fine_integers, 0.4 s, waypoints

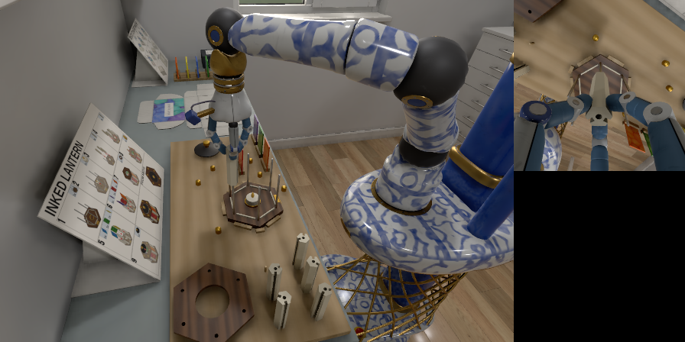R 524 -50 253, 0 1 -100, 2 -100 -1, 18, tips 0 -17 146, 14 8 146, -15 9 146. Base. Camera 584 487 639, -17 -75 -64, -98 19 3
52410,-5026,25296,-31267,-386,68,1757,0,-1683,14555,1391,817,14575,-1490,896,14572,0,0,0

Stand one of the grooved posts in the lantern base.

52469,-5039,19658,-31267,-383,55,308,0,309,13508,-1086,-642,12893,997,-513,12900,8,-15,0
